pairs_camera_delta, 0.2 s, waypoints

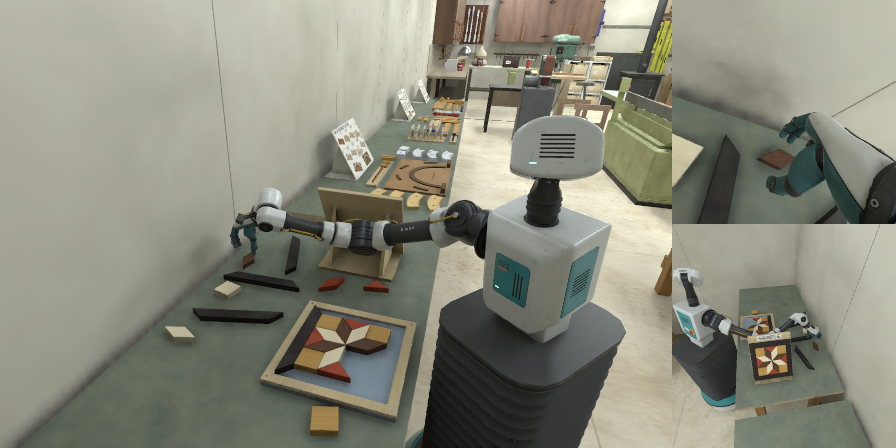R -307 79 1349, -5 89 46, -81 -31 50, 62, tips 15 8 124, 24 85 126, 6 85 125, -10 41 66, -21 39 60. Base. Camera 745, 1 -90 -43

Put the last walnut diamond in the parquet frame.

position x=-1 y=-14 z=+48 rotation rx=-1.0 ry=-1.8 rz=-2.9 grip=-1 thumb thumb_x=+0 thumb_y=+0 thumb_z=+0 index index_x=+0 index_y=-1 index_z=+0 middle middle_x=+0 middle_y=+0 middle_z=+0 ring ring_x=+0 ring_y=+0 ring_z=-1 little little_x=+0 little_y=+0 little_z=+0 | base forward=+0 left=+0 turn_left=+0.0
